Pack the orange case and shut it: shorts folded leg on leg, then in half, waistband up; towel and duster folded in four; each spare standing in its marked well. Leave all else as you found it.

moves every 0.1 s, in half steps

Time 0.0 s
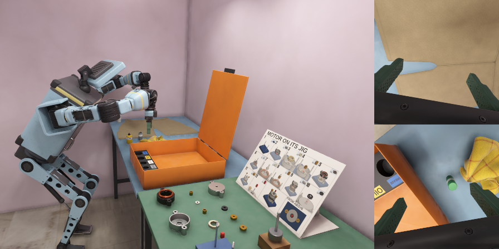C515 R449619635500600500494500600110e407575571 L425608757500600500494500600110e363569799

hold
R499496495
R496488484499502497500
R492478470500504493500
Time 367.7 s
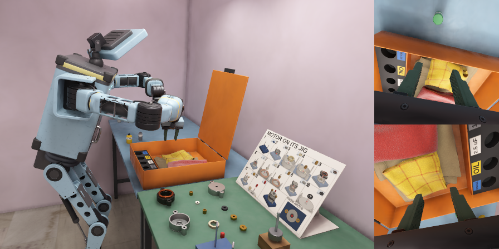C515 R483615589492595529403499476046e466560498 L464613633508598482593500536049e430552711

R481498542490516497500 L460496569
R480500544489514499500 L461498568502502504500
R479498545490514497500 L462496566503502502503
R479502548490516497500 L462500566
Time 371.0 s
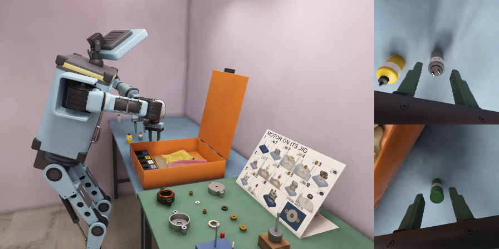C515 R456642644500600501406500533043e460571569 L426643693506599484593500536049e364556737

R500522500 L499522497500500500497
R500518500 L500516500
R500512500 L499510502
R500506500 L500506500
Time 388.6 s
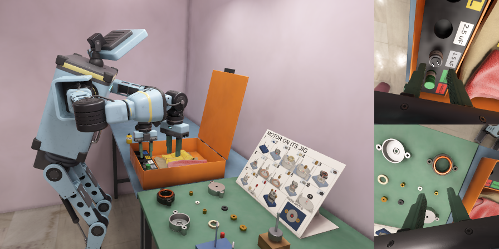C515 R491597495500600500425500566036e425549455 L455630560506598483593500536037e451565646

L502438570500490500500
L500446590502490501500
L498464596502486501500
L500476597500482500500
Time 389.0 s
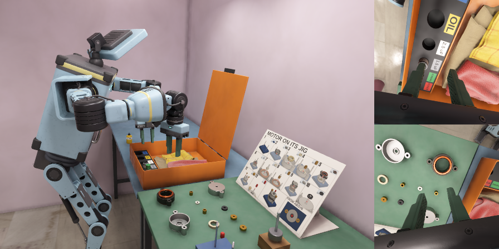C515 R491597496500600500425500566036e425549455 L455616578508598484590500544040e452558663

L501486595500476500500
L504490594502472501504e481488586
L506492595501470503500e475486587
L505492597499472502500
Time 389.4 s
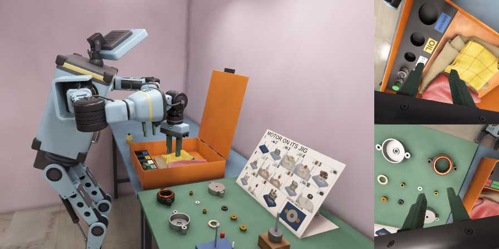C515 R491597495500600500425500566036e425549455 L455614599511598486579500561044e447556683

L504494601500472500500
L506494602502470501500
L504494601502470501500
L503494600500472500503e440490585
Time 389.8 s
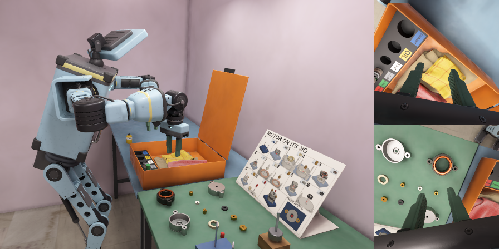C515 R491597496500600500424500566036e425549455 L456612618513598488566500575044e437555702

L499496603500472500500e433488581
L496496604502470501500
L494496600502470501500
L492498599500470500503
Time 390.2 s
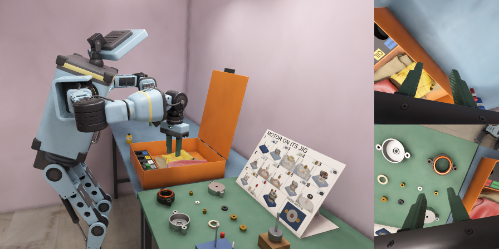C515 R491597495500600500425500566036e425549455 L455611643516598492546500589047e421553719

L486498598500472500500
L479498597500472500500
L474500594500472500500
L471500592502472501500e407492537
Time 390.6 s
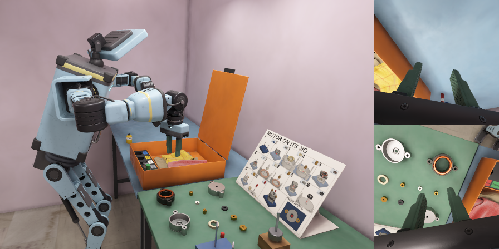C515 R491597495500600500425500566036e425549455 L451611663517598495526501597050e401554731

L467500590503472499500e403490532
L465502590501472498503
L464502592500470500500
L464500592500470500500
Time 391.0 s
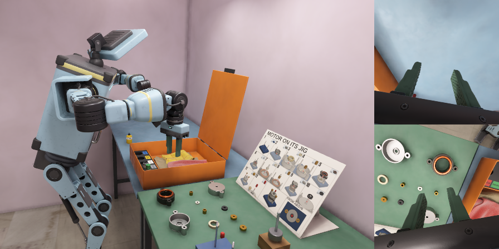C515 R491597495500600500425500566036e425549455 L443611683518598499505500600053e379552737

L461502593501472498500
L459502592501472498500
L459502592500472500500
L459502592500472500500
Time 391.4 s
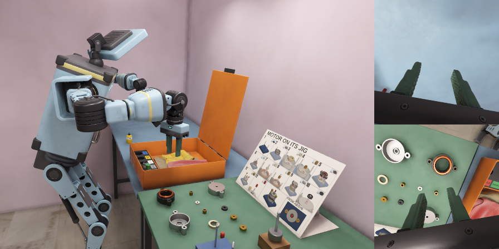C515 R491597495500600500425500566036e425549455 L435611703519598503483500599053e357551737

L459504592503472499500e419500484
L457504591503472499500e426502481
L457502588500472500500e436498479
L456502590500472500503e438498479
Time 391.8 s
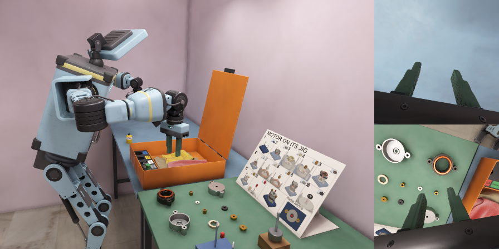C515 R491597495500600500425500566036e425549455 L425612722518598508463500593053e340551733

L456506590501472498500e450500478
L457504588501472498500e456500480
L455504587500472500500e460498482
L454504584500472500500e468500484
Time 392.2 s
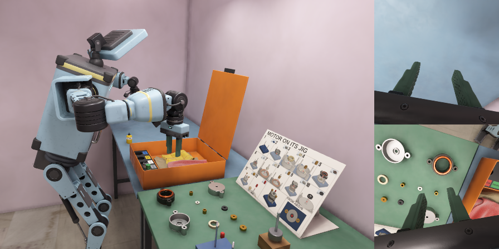C515 R491598495500600500425500566036e425549455 L415613741517598511444500583056e330551728

L457504584501472498500e476500486
L455508583503474499500e479500488
L452510581503474499500e481500489
L448510579503474499500e483500490
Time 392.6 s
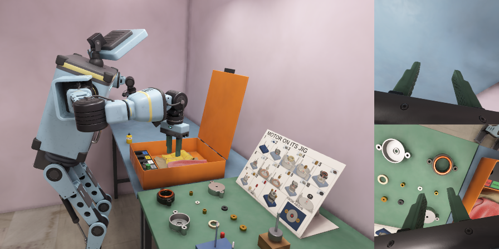C515 R491597495500600500425500566036e425549455 L405614759515598515429500570056e325551725

L445518577502476501500e486502492
L441520575501476498500e487500490
L438524573501476498500e487502490
L436526572503476499500e495506497
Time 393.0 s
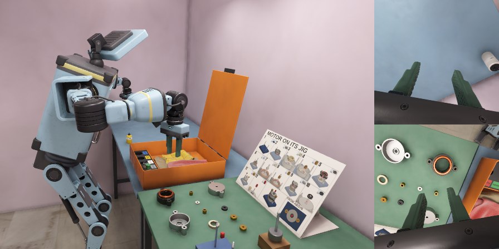C515 R491598495500600500424500566036e426550455 L392619775513598518417500556056e323551724

L437524570503476499500e495506497
L432530567502476501500e500508500
L430532566502476501500e503510502
L430530566503476499500e503510502
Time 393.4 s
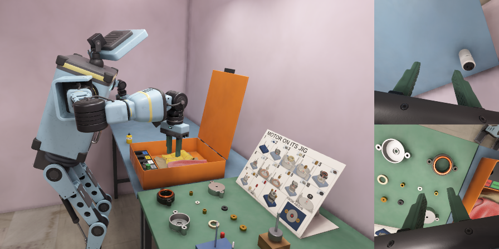C515 R491598495500600500424500566036e425549455 L380624788510597521409500542056e323553724

L437530558503478499500
L446526550503480499500
L459520539502486501500
L469514526500490500500
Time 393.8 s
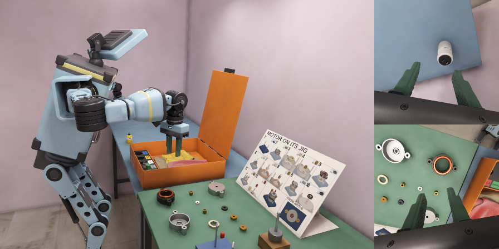C515 R491597495500600500425500566036e425549455 L366631801507597523404500527056e325555725

L483506513
hold
L502500501502500501500
hold
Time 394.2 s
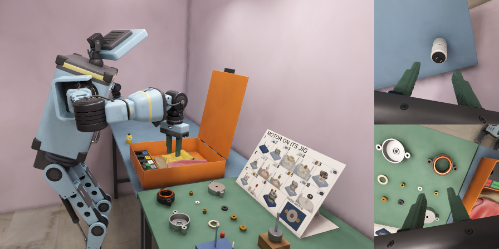C515 R491597495500600500425500566036e425549455 L364632803506597524403500525056e326555725

hold
hold
L498504499
L498510499
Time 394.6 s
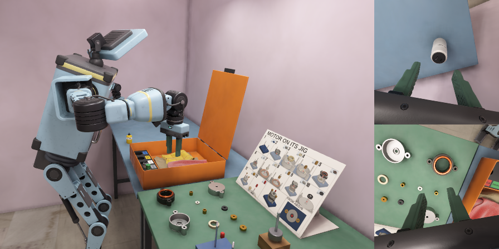C515 R491597495500600500425500566036e425549455 L364632803506597524403500525056e326555725

L498518499
L498522499
L498526499
L498532499500500500497
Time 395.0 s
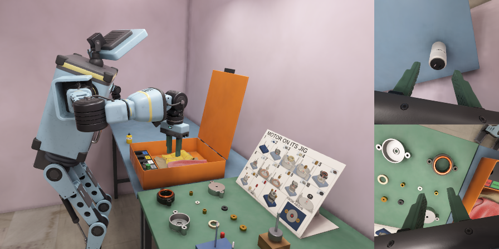C515 R491597495500600500425500566036e425549455 L363637802506597524403500525055e326556726

L499534502500500500497
L499532502
L500528500
L498524499e505516503
